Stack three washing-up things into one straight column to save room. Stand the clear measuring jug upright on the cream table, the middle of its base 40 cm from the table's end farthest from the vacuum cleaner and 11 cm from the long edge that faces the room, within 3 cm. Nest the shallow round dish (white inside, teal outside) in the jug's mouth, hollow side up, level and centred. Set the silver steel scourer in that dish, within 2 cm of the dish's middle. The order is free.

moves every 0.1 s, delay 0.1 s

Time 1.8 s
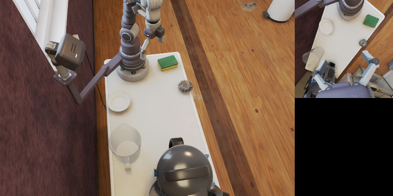C559 R502640384500600500560500580092e483612424

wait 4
Re505500501
hold
Re511501502
Re513502502
Re515502502
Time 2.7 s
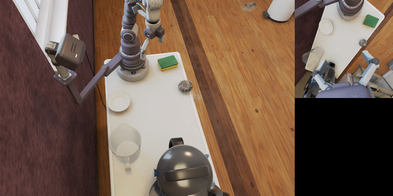C559 R502640384500600501560500580092e485612424

R500500500500500500460e516503501
R499509500498502503460e515503505
R497522500495506506460e511502511
R494535500492510510460
R491545500491513514460
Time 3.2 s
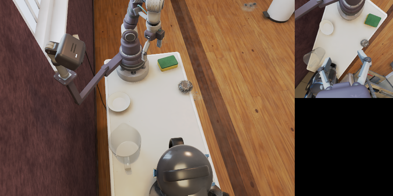C559 R502643384497600498562503578070e490613425

R488550500490515517460
R488551500489516518462
R488551500488515518500
R490551500487515517500
R491552500487515516500
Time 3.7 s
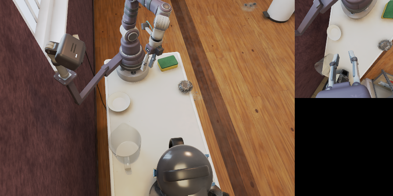C559 R497662384474596488573528563024e486612427

R492553500488515515500e530507502
R491553500489515515500
R491554501489516515500
R489555501489516515500
R488557501489516515500
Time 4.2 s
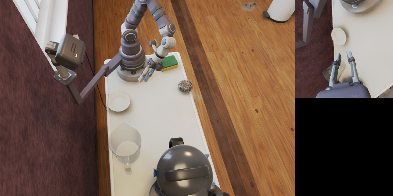C559 R494685384448583480574555539018e501617427

R485558500490515514500
R482557499491513512500
R481550498493510509500
R483537498
R487523498
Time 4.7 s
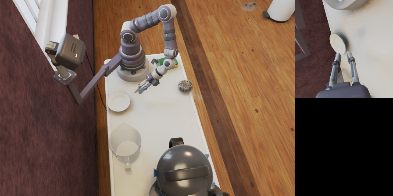C559 R487705383432571480568570520018e518633420

R492512499
R496506499
hold
hold
hold
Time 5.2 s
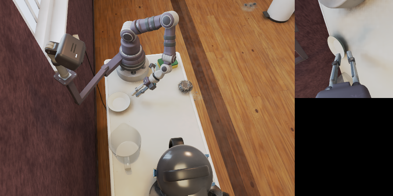C559 R485708383432571481568571519018e519635418

R494506497
R488511495
R484515494
R483516494
R485515495
R487514496
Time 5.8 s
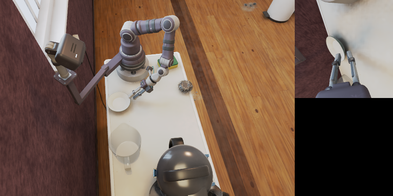C559 R481713381432571481568571519018e520639414

R491510498
hold
hold
R499500500500501500482
hold
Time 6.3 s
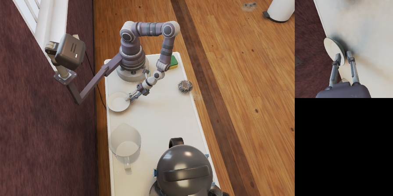C559 R478716380432571481568571519018e520642412

hold
R500500500500500500500
hold
hold
hold
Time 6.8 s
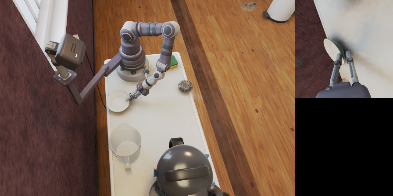C559 R478716380432571481568571518011e520642412

hold
R501484498500499500500
R501467496501497500500
R501449490502493499500
R501440484503488498500
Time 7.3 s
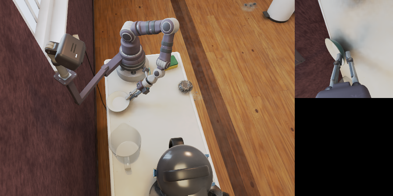C559 R478708379433571480568570521011e518635415

R501437477504484496500
R501439472505480495500
R501441469505478495500
R501443467505477495500e468474512
R502446465505476495500
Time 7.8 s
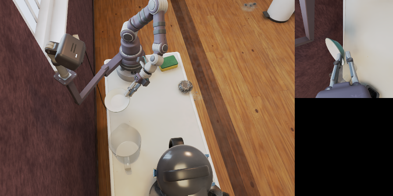C559 R479685369445577469565563542011e505620421

R503451462505476495500
R503458459505475495500
R503464456504476495500
R503472452504476495500
R504480449504476495500
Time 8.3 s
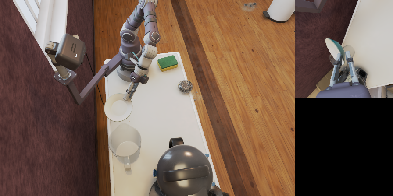C559 R481669353463584460553555565011e498617418

R504490446504476495500
R504498447504477495500
R503503456503482496500
R502505468503487496500
R501504480502492497500
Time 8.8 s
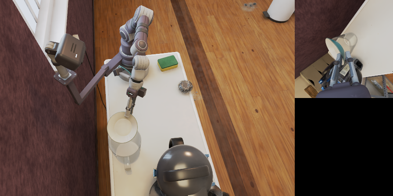C559 R482668335479588457536548580011e493622403

R501503488
R501502494500498499500
hold
hold
hold
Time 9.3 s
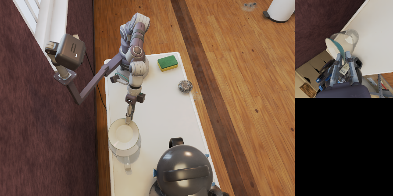C559 R482668332483588457533547582011e491624399

R499505495499501498500
R498510491498502496500
R497512489498502495500
R497511489498502496500
R498508492
R498506494499501499537
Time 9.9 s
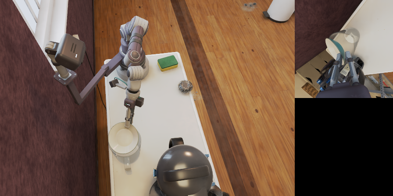C559 R481672329486589456537546581011e490626397

R499504496
hold
hold
hold
hold
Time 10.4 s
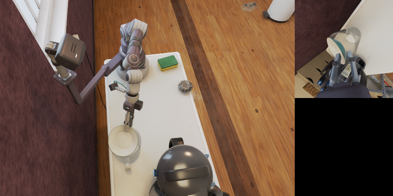C559 R481673328486588455538547580026e490627395

hold
hold
hold
hold
R502502501502504493470
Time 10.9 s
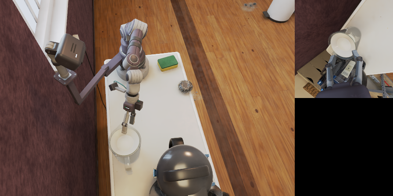C559 R481673328486588455538547580048e490627395

R504503502503508487500
R506504503505512481500
R507504504505514479500
R507504504505515478500
R507505504505515477500
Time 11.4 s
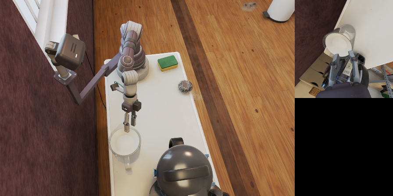C559 R483675329499592461557532575019e484628394

R507505504506515477500
R507505504506514477500
R506503504505512480500
R505503503504510484500
R504502502502507489500
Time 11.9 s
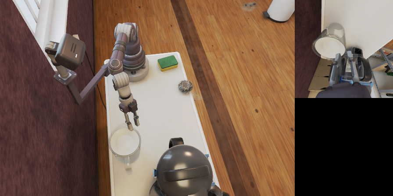C559 R485676330518592465575510565018e478628393

hold
R501501500501502497500
R500500500
hold
hold
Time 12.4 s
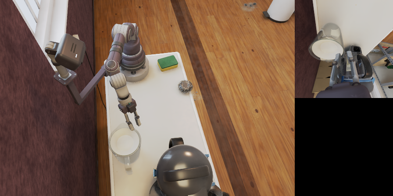C559 R486677330523591466579503562018e475629392

hold
R502508498
R503515496
R504520494
R504519494
R503514495
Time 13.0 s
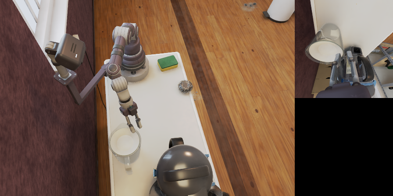C559 R487682329523591466579503562018e476631391

R502508497
hold
R500501500500500500482
hold
hold
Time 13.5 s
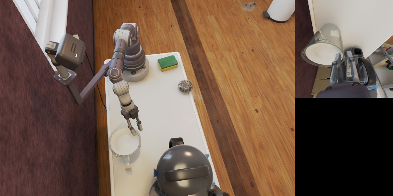C559 R488684328523591466579503562017e476632390

hold
hold
hold
hold
hold
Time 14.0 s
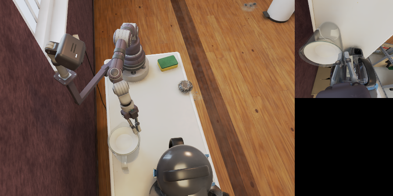C559 R488684328523591466579503562003e476632390

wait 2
R504500508
R509500517
R515500530500501500500
R520500539
R525500545
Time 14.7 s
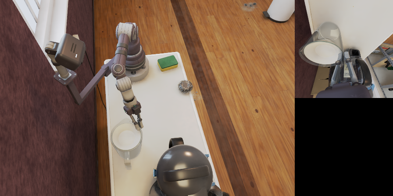C559 R490684334522591466579503561003e479628393

R529500548500501500500
R533500548
R537500546500501500500
R540500543
R544500539501501500500
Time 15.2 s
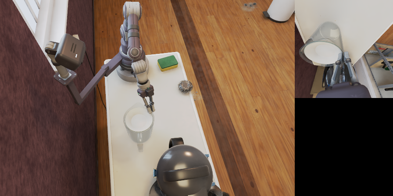C559 R502683351522591465580504560003e485617407

R548500534
R551500530500501499500
R553500525500501499500
R555500521500501499500
R554500516
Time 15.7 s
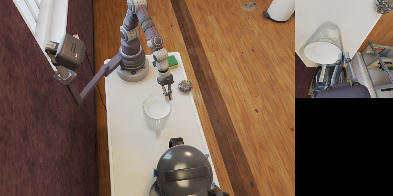C559 R521684363521591465581504558003e489615414

R552500513500501500500
R543500509
R534500507500501499511
R521500504
hold
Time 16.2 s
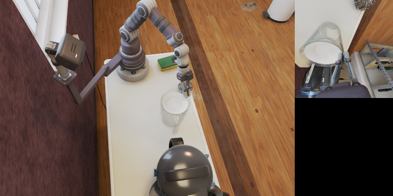C559 R539684367521591465582504557009e498618413

hold
hold
hold
hold
R497487507501500501500
R496477517502499502540
